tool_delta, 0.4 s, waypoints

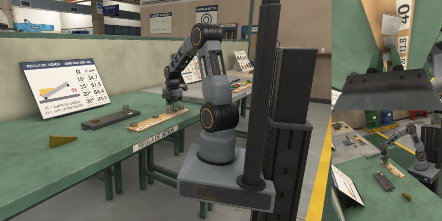R 34 331 1227, -1 100 0, 81 0 -59, 23. Base. Camera 363, 0 27 96, 100 0 0

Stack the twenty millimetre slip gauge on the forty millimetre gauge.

R500500481500500500477 B500500500
